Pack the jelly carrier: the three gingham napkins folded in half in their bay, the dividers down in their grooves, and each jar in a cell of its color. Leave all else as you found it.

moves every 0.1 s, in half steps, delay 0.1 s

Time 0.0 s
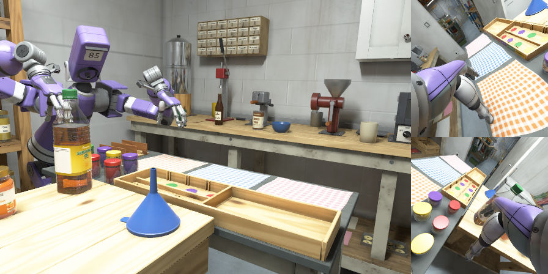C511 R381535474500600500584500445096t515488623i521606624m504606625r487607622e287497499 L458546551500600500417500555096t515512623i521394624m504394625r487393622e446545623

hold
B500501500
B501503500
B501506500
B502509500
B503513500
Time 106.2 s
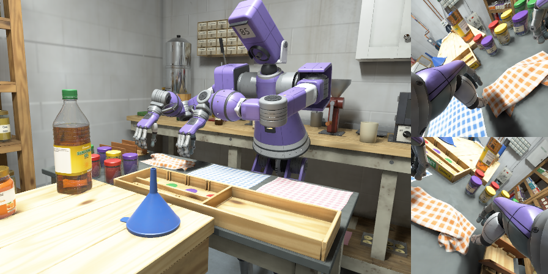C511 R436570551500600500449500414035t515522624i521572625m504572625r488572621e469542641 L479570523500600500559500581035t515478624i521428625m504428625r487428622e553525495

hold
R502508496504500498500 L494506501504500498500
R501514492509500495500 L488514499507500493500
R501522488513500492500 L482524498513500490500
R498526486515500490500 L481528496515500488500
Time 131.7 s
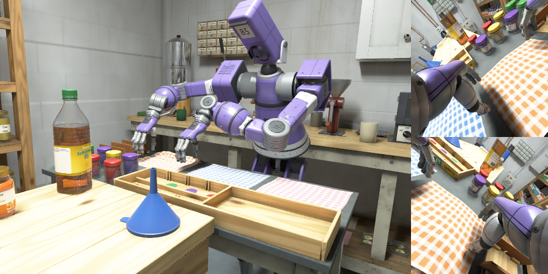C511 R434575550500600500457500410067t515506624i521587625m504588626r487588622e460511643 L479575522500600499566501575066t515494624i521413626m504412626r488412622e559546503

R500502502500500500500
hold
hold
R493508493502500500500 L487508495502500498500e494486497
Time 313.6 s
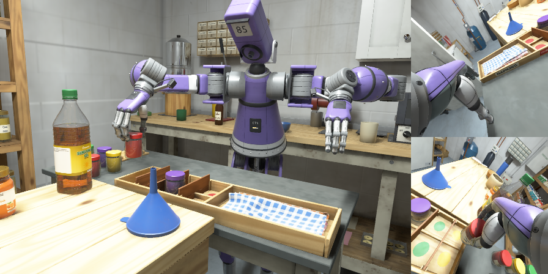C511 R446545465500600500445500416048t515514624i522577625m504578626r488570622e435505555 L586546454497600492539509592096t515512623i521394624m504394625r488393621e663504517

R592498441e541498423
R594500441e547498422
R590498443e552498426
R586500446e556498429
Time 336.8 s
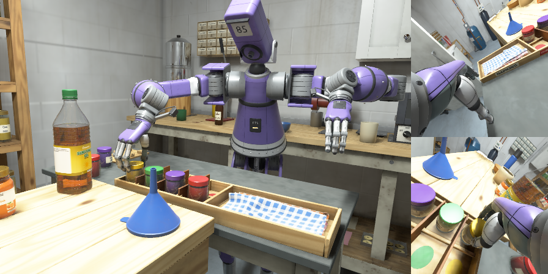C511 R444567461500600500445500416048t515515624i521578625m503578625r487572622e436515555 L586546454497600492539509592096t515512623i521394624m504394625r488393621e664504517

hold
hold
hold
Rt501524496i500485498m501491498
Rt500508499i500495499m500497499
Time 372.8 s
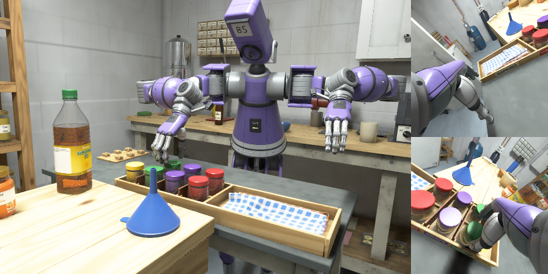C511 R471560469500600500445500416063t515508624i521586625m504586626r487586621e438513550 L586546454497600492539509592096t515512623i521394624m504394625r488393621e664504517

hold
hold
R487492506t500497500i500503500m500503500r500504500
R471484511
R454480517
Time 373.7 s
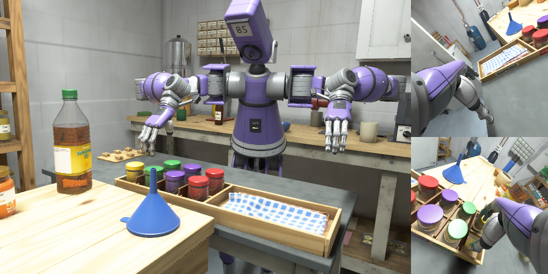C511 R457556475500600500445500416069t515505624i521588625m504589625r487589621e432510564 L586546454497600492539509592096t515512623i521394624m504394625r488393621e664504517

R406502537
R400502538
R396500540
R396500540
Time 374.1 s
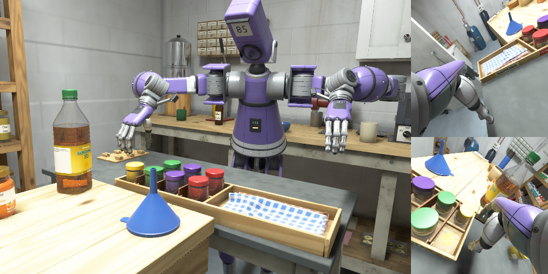C511 R437557482500600500445500416069t515505624i521588625m504589625r487590621e428509577 L586546454497600492539509592096t515512623i521394624m504394625r488393621e664504517

R392502543
R394502542
R396502540
R404502537
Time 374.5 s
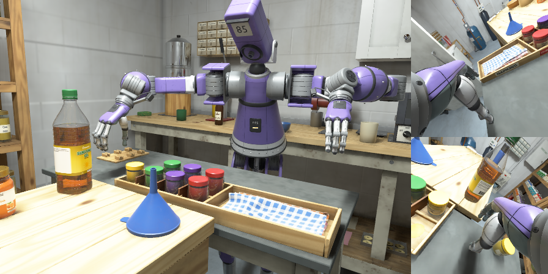C511 R415557491500600500446500416069t515505624i521588625m504589625r487590621e428508588 L586546454497600492539509592096t515512623i521394624m504394625r488393621e664504517

R404502537
R413502534
R419506531
R427514529
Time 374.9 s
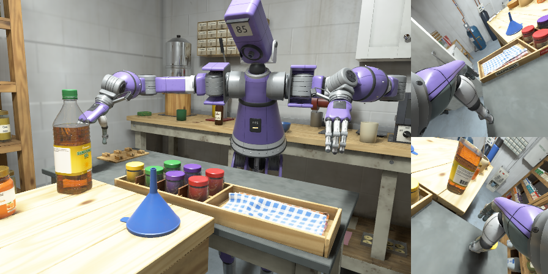C511 R396557498500600500446501416069t515505624i521588625m504589625r487590621e428508591 L586546454497600492539509592096t515512623i521394624m504394625r488393621e664504517

R432524526e500500500
R450534520e500498496
R471536509
R488536503
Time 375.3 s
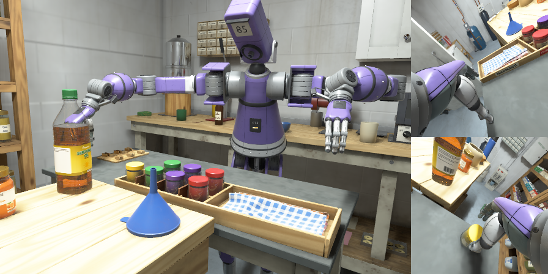C511 R384563502500600500446500416069t515505624i521588625m504589625r487590621e428508590 L586546454497600492539509592096t515512623i521394624m504394625r488393621e664504517

R498534500
R500526500
R500516500
R500508500
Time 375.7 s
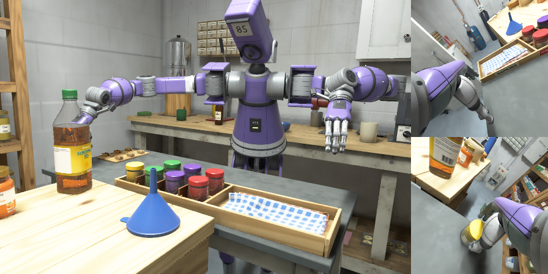C511 R383569503500600500445500416069t515505624i521588625m504589625r487590621e428509590 L586546454497600492539509592096t515512623i521394624m504394625r488393621e664504517

hold
hold
hold
Rt500505500i500495500m500495500r500494500
hold
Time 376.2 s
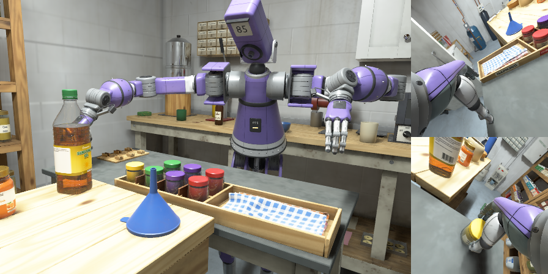C511 R383569503500600500445500416068t515505624i521588625m504588626r487589621e428510590 L586546454497600492539509592096t515512623i521394624m504394625r488393621e664504517

Ri500495500m500495500
Rt500504500i500495500m500495500r500495500
Rt500504500i500495500m500495500r500495500
Rt500504500i500495500m500495500r500495500
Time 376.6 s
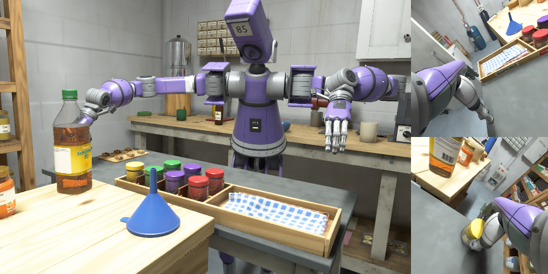C511 R383569503500600500445500416055t515511624i521581625m504581626r487581621e428510590 L586546454497600492539509592096t515512623i521394624m504394625r488393621e664504517

Rt500499500i500495500m500495500r500495500
Ri500495500m500495500r500495500
Rt500501500i500499500m500499500r500495500
Rt501514499i500495499m500498499
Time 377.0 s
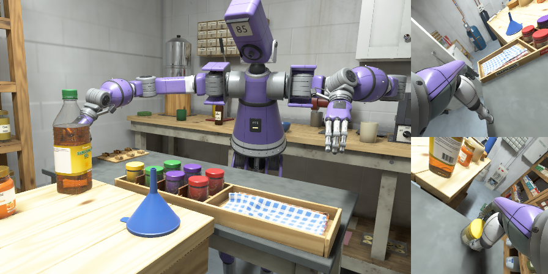C511 R383569502500600500445500416052t515510624i521577625m504577626r487575621e428510590 L586546454497600492539509592096t515512623i521394624m504394625r488393621e664504517

Rt502527496i499489498m500495498
Rt502534493i499483497m500491498
Rt502531493m501491498
Rt502532492i500480496m501488497r500497500
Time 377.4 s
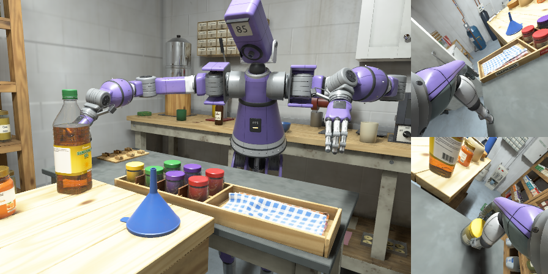C511 R383569503500600500445500416048t515515624i521578625m504578625r487574621e428510590 L586546454497600492539509592096t515512623i521394624m504394625r488393621e664504517

hold
hold
R500500500
R500496500
R500488500
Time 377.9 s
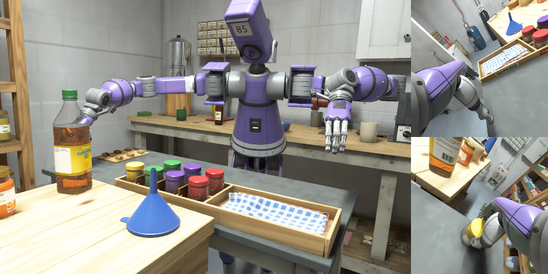C511 R383569503500600500445500416048t515515624i522578625m504578625r487571621e428510590 L586546454497600492539509592096t515512623i521394624m504394625r488393621e664504517

R500472500
R502454500
R510440497
R521436494
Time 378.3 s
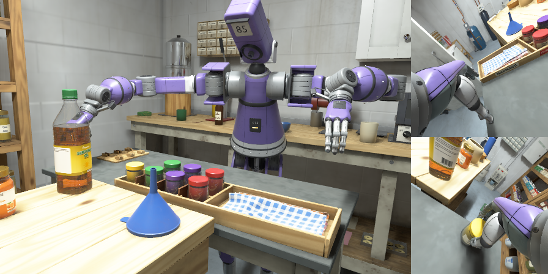C511 R384563503500600500445500416048t515515624i522578625m504578625r487571621e428508591 L586546454497600492539509592096t515512623i521394624m504394625r488393621e664504517

R539440488
R558448483
R574462479
R582480479
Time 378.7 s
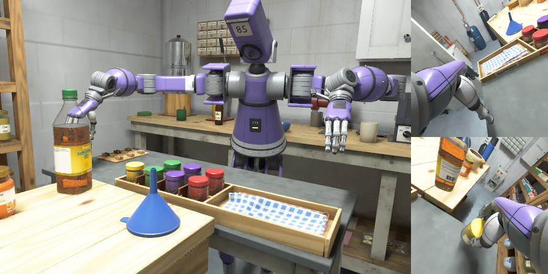C511 R393552500500600500445500416048t515515624i522578625m504578625r487571621e428506592 L586546454497600492539509592096t515512623i521394624m504394625r488393621e663504517

R592490473
R596498473
R601500470
R605500468
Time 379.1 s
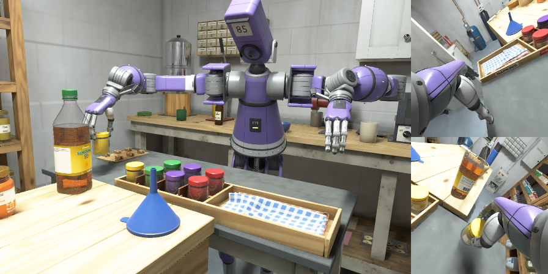C511 R411550495500600500445500416048t515515624i522578625m504578625r487571621e428507590 L586546454497600492539509592096t515512623i521394624m504394625r488393621e663504517

R605498466e499500460
R599498467e501498454
R597498467e502500449
R591500467t504531492i498480496e504504447
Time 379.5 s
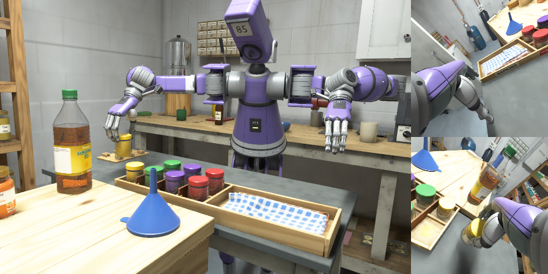C511 R433550488500600500445500416048t515515624i522578625m504578625r487571621e428507581 L586546454497600492539509592096t515512623i521394624m504394625r488393621e663504517

R583502468e507504441
R577506467e509506441
R565512472e510508449
R550518478
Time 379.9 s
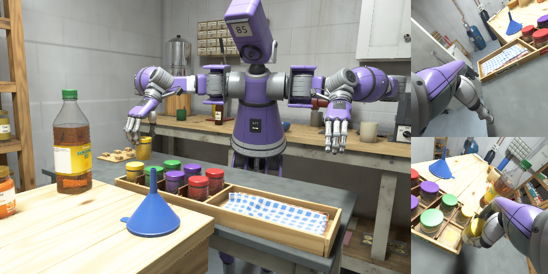C511 R449551482500600500445500416048t516515624i521578625m504578625r487571621e430508570 L586546454497600492539509592096t515512623i521394624m504394625r488393621e663504517

R533532488
R515542494
R504546498
R500548500t501531492
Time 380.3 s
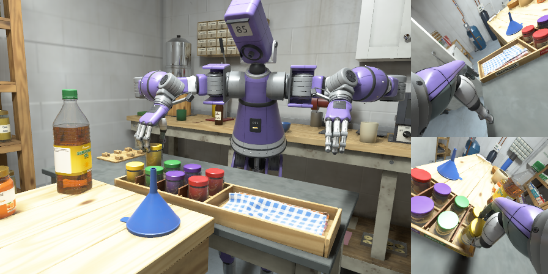C511 R455558480500600500445500416048t516515624i521578625m504578625r487571621e431511567 L586546454497600492539509592096t515512623i521394624m504394625r488393621e663504517

R500540500
R500532500
R500518500
R500510502
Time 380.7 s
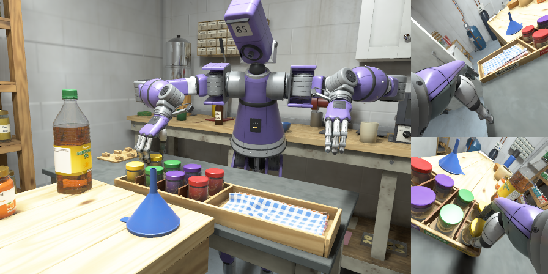C511 R455566480500600500445500416048t516515624i521578625m504578625r487571621e431514567 L586546454497600492539509592096t515512623i521394624m504394625r488393621e663504517

hold
hold
R500500500
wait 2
Rt500516498i500489499m500494499
Rt501500500i500499500m500499500
Rt500499500i500501500m500501500r500501500
Rt500499500i500502500m500502500r500502500
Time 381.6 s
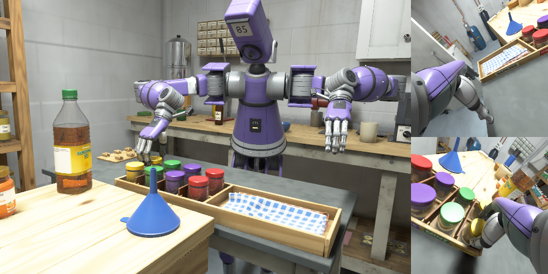C511 R455567480500600500445500416051t516513625i521579626m504579626r487571621e431514567 L586546454497600492539509592096t515512623i521394624m504394625r488393621e664504517

Rt500499500i500502500m500502500r500503500
Rt500498500i500503500m500503500r500504500
Rt500493500i500507500m500507500r500512500
Rt499495500i500506500m500505500r500512500
Rt499497500i500503500
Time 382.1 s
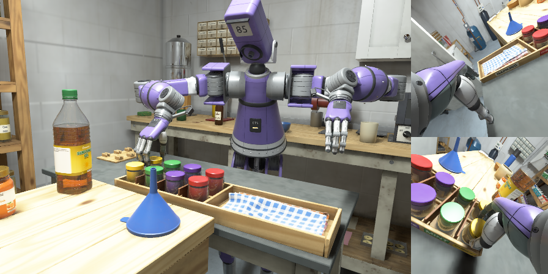C511 R455567480500600500445500416061t516509625i521584626m504584626r487579622e431514567 L586546454497600492539509592096t515512623i521394624m504394625r488393621e663504517

Rr500504500
Rt500501500
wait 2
R500488500
R500476500
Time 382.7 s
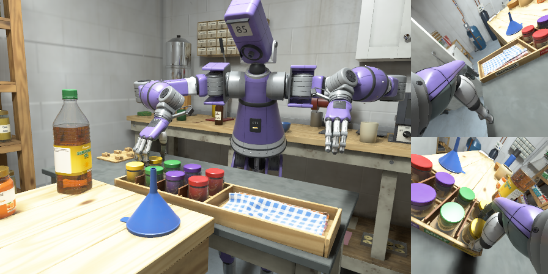C511 R455567480500600500445500416063t515508625i521586626m504586626r487586622e431514567 L586546454497600492539509592096t515512623i521394624m504394625r488393621e663504517

R500468500
R500470500
R500480500
hold
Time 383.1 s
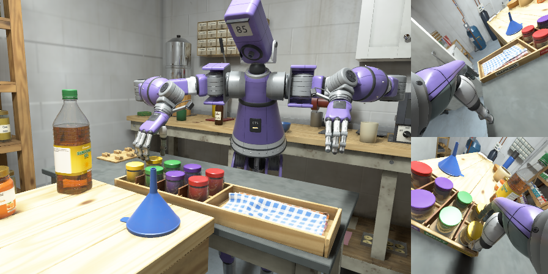C511 R455561480500600500445500416063t515508625i521586626m504586626r487586622e431512567 L586546454497600492539509592096t515512623i521394624m504394625r488393621e664504517

hold
hold
R498490504t500494500i500506500m500506500r500507500e497488506
R495478511t500488500i500512500m500512500r500512500
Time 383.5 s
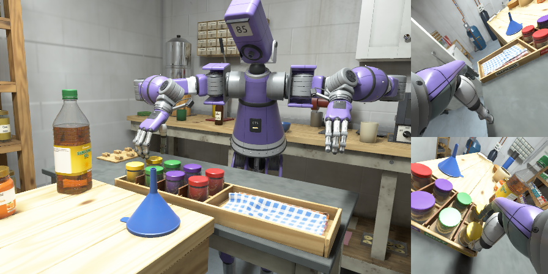C511 R455560480500600500445500416063t515508625i521586626m504586626r487586622e431512567 L586546454497600492539509592096t515512623i521394624m504394625r488393621e664504517

R492466521t500484499i500515500m500517500r500516500
R491462529t500485498i500511499m500515499r500514500
R488466536500498500500i500508498r500510500
R487470542500496500500
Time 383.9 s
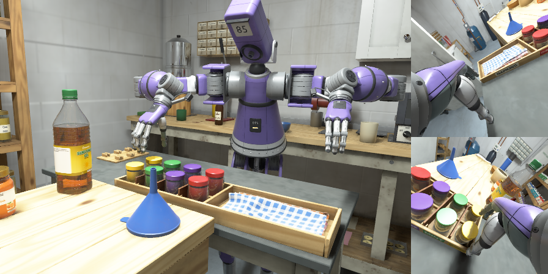C511 R454554484500600500445500416096t515491624i521602626m504604625r487604622e429509573 L586546454497600492539509592096t515512623i521394624m504394625r488393621e664504517

R484474550498494500500
R481478559498494502500
R479480567498494502500
R478482571500494500500
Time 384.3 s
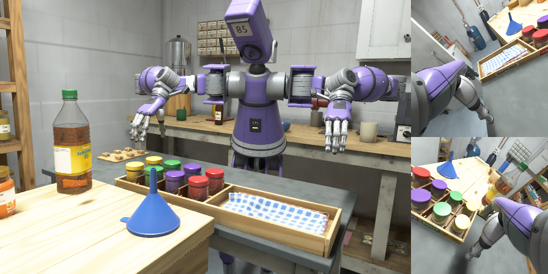C511 R450548495499600498449498414096t515488623i521601626m504606625r487607622e428506587 L586546454497600492539509592096t515512623i521394624m504394625r488393621e664504517

R478486571500494500500
R476488573498494500500
R478490569498492500500
R478492569500490500500
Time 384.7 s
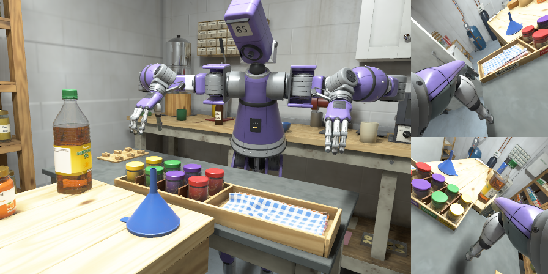C511 R445545510499600497453497412096t515488623i521601626m504606625r487607622e430504606 L586546454497600492539509592096t515512623i521394624m504394625r488393621e664504517

R479494565500490500500
R479494565500490500500e532498585
R481496563498490500500e537500580
R479498563498488500500
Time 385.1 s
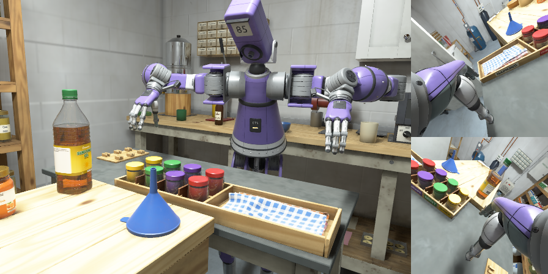C511 R441544523498600496459496409096t515488623i521601626m504606625r487607622e436502623 L586546454497600492539509592096t515512623i521394624m504394625r488393621e664504517

R481498563500488500500
R481498561500490500500
R485498548500492500500
R490500533500494500500
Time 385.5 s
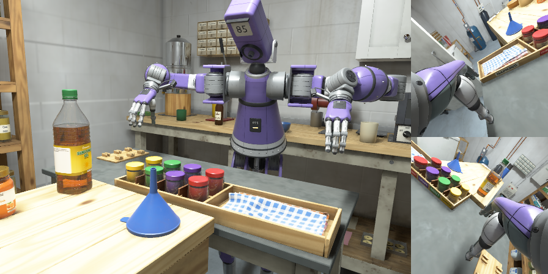C511 R437544535498600495467495406096t515488623i521601626m504606625r487607622e445501637 L586546454497600492539509592096t515512623i521394624m504394625r488393621e664504517

R494500517500496500500
R497500506
hold
hold
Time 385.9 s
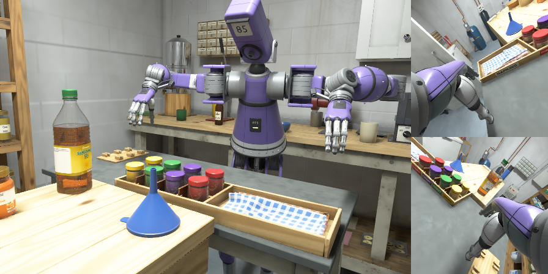C511 R436544539498600495469494405096t515488623i521601626m504606625r487607622e447501639 L586546454497600492539509592096t515512623i521394624m504394625r488393621e664504517

hold
hold
hold
hold
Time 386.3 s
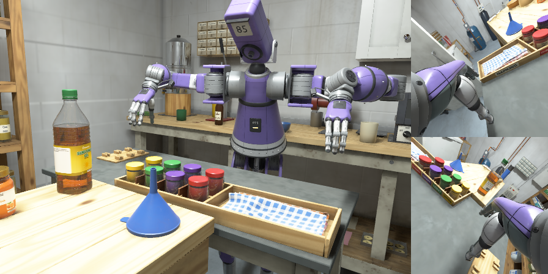C511 R436544539498600495469495405096t515488623i521601626m504606625r487607622e447501639 L586546454497600492539509592096t515512623i521394624m504394625r488393621e664504517

hold
hold
hold
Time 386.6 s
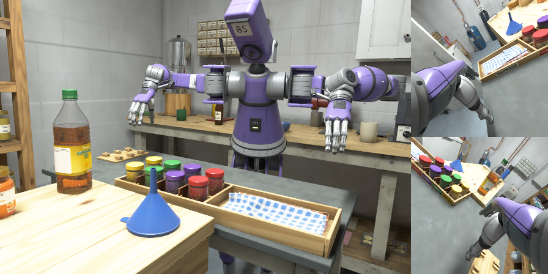C511 R436544539498600495469495405096t515488623i521601626m504606625r487607622e447501639 L586546454497600492539509592096t515512623i521394624m504394625r488393621e664504517

hold
hold
hold
hold
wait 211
done
